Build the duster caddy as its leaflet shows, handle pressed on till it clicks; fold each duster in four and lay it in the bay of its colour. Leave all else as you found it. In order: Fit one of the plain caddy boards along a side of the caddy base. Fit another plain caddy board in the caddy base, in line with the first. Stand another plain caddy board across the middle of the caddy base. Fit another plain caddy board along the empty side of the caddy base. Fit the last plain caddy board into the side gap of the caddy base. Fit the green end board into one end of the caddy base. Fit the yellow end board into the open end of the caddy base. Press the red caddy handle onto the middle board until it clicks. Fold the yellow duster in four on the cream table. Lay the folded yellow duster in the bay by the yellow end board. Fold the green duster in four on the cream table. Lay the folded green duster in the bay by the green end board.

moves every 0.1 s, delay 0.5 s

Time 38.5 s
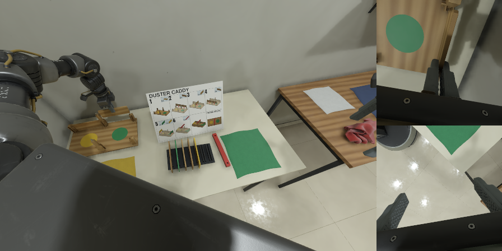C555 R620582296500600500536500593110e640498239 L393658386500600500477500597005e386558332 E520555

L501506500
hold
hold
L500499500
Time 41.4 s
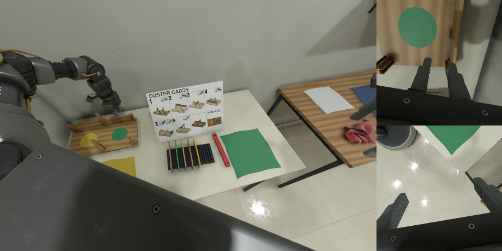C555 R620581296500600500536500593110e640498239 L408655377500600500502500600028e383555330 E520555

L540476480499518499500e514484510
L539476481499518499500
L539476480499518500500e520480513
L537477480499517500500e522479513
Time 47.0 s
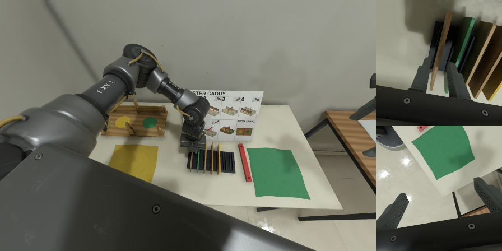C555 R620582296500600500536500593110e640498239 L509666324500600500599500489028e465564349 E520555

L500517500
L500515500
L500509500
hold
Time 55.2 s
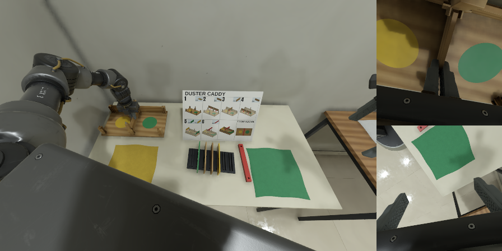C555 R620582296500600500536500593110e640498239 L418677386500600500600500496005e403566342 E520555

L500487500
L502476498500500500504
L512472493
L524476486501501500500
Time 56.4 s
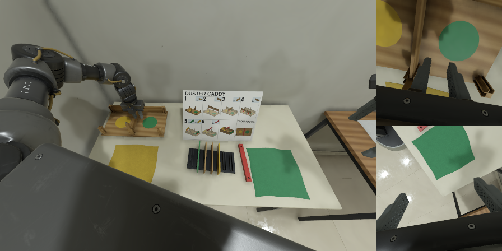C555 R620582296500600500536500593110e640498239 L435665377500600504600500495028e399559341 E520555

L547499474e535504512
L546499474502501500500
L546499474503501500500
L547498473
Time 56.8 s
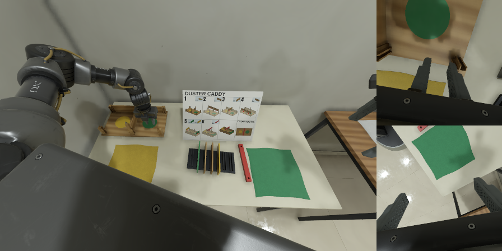C555 R620582296500600500536500593110e640498239 L452665367500600507600501494028e406560344 E520555

L546499473502501500500
L546499473502501500500
L546499474502501500500e555503501
L546498474502501500500
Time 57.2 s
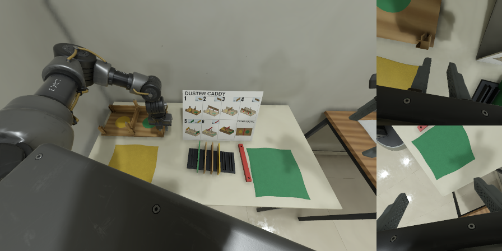C555 R620582296500600500536500593110e640498239 L475664354501599511600500492028e425563350 E520555

L547498474503501500500
L547498473503501499500e561495490
L546499474503501499500e561492486
L544500475502501500500e555497483
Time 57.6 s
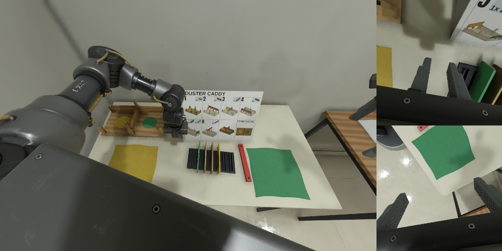C555 R620582296500600500536500593110e640498239 L492663343501599514600500491028e441566351 E520555

L532506481501501500500
L518511489501501500500
L507509496
L502504499
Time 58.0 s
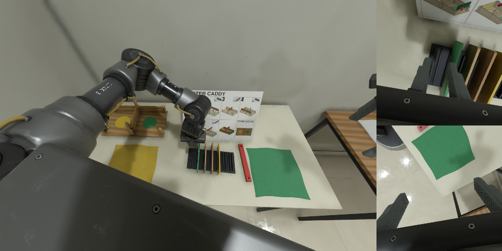C555 R620582296500600500536500593110e640498239 L515663330502598518599500490028e473565347 E520555

hold
hold
L499507499
L499515499
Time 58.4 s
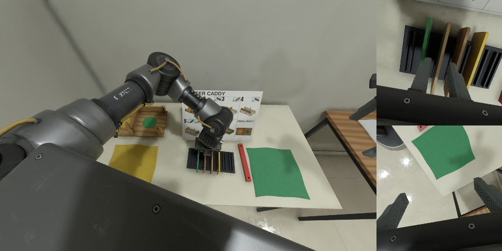C555 R620582296500600500536500593110e640498239 L527666324502598520599501489028e484568342 E520555

L498519499
L499519500500500499500
L499518500
L500514501
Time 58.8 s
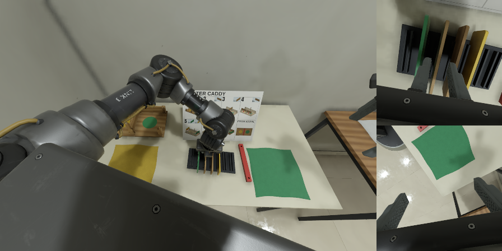C555 R620582296500600500536500593110e640498239 L527666323502598520599500489028e485569342 E520555

L500509500
hold
L500500499
L500499499500500500472
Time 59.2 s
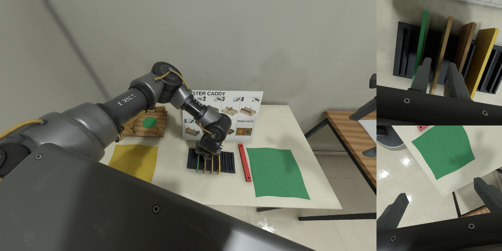C555 R620582296500600500536500593110e640498239 L527674323502598520599500489028e484575340 E520555

hold
hold
hold
hold
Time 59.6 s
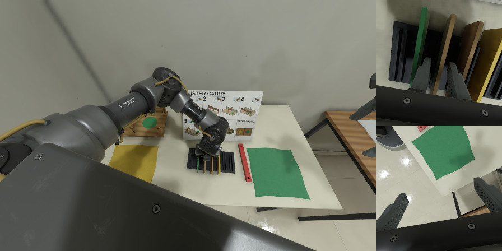C555 R620582296500600500536500593110e640498239 L527678323502598520599500488028e483577340 E520555

hold
L500498500
L500488500
L499475500
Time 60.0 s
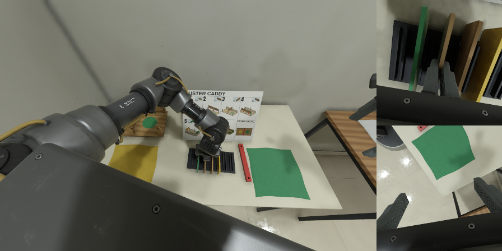C555 R620582296500600500536500593110e640498239 L527677323502598520599500489005e484577340 E520555

L499461501e502468507
L498452501e505453507
L491449502500497500500e501445507
Re500500500 L481452505500493501500e494444507
L467463509500489501500e480456509
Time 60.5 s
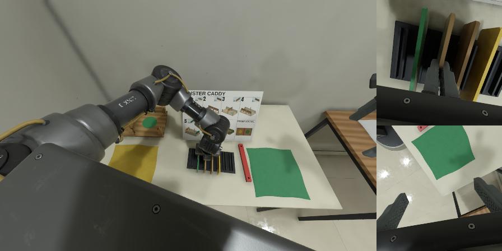C555 R620582296500600500536500593110e640498239 L527672323503598520599500488005e483573341 E520555

L456474513499486501500e467469512
L449484516499483500500
L446491516500482500500
L445495516500482500500
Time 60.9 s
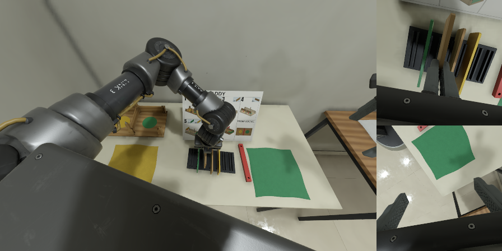C555 R620582296500600500536500593110e640498239 L523651324502598520600499493005e483552344 E520555

L446494516500482501500
L447494515500482501500
L446495515500482500500e446492500
L446495515500482500500
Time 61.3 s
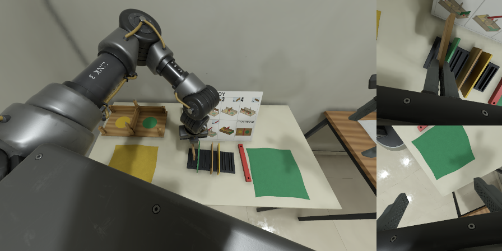C555 R620583296500600500536500593110e640498239 L503644330497598520599499517005e466543349 E520555

L446494515500482500500
L446494516500482501500
L446495516500482501500
L447495515500482500500
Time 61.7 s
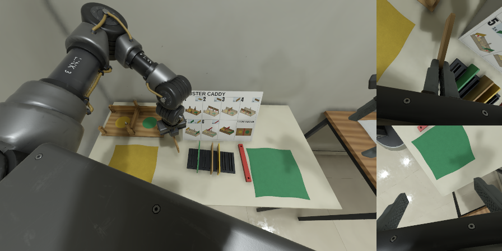C555 R620582296500600500536500593110e640498239 L482642336492598519592500539005e449541352 E520555

L448495514500483500500e446496478
L447494515500483500500
L448494515500482501500
L447495515500482501500
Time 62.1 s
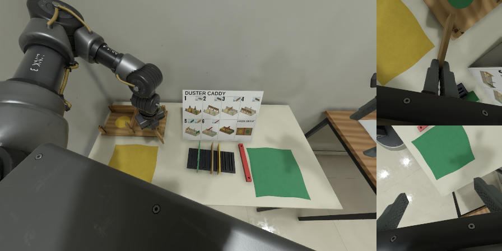C555 R620581296500600500536500593110e640498239 L456638344487598515576500565005e417538348 E520555

L447494515501482501500
L447494515501482500500
L447494515500482500500
L446496515500482501500
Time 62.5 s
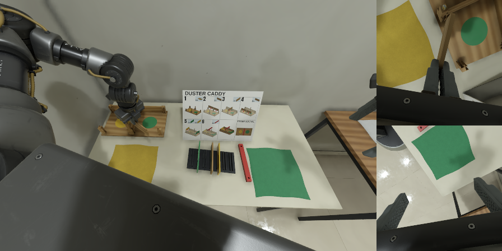C555 R620582296500600500536500593110e640498239 L436637350484598512559500581005e399537340 E520555

L449499515500482501500
L455511514500483501500
L464526513501485501500
L481541509501490501500
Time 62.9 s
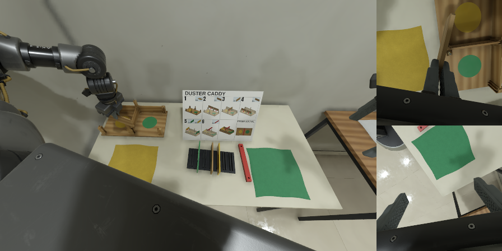C555 R620582296500600500536500593110e640498239 L411634358482598506532500595005e378540325 E520555

L498548505e509522513
L507542502501499500500e510523512
L509532500e508520507
L507516500
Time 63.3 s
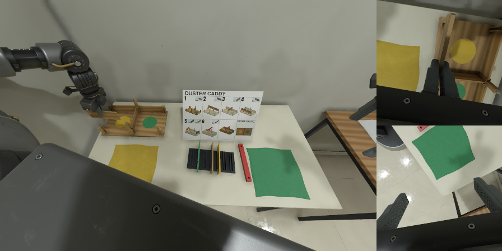C555 R620582296500600500536500593110e640498239 L393637363480598501510501599005e373543320 E520555

hold
L501501499
hold
hold
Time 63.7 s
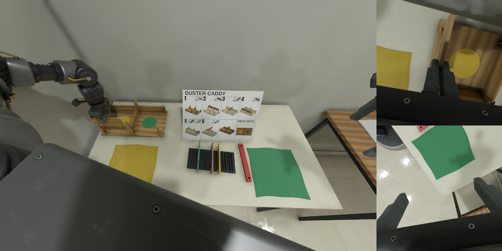C555 R620582296500600500536500593110e640498239 L391655365480598500503500600005e376551323 E520555

hold
L502503500
L504507500
L503510500
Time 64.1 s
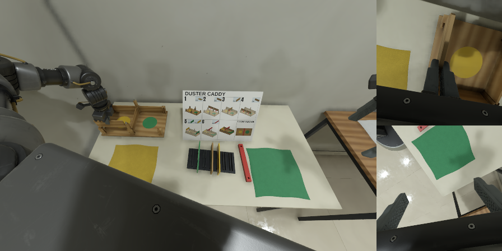C555 R620582296500600500536500593110e640498239 L392659365480598501503499600005e377555325 E520555

L502510501
L501510500
L500509500
L500506500500500500500
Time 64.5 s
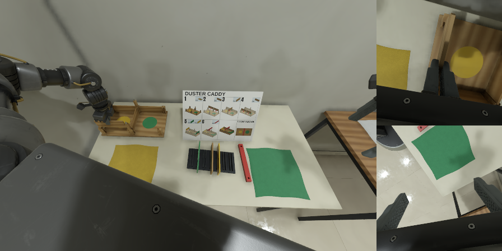C555 R620582296500600500536500593110e640498239 L393660365480598501503500600005e378555325 E520555

hold
L500500500
hold
L500501500
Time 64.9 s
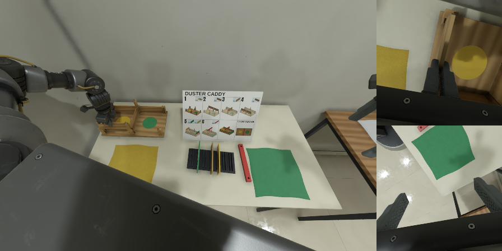C555 R620582296500600500536500593110e640498239 L393664365480598501504500600005e379557327 E520555

L500509500
L500518500
L500523500500500501500
L500522501e505516502
L499518500e504514502
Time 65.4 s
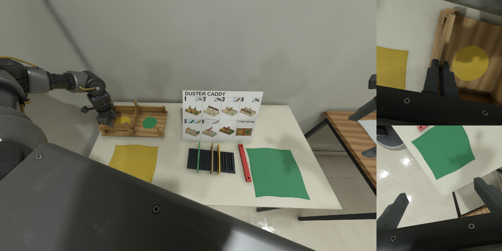C555 R620582296500600500536500593110e640498239 L393665365480598501504500600005e379558327 E520555

L500511500500500500519
L500505500
hold
hold
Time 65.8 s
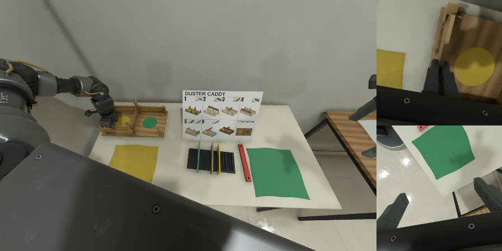C555 R620582296500600500536500593110e640498239 L393673365479598501504500600005e382561328 E520555

L500498500
L500487500
L500474500500500500503
L500461499
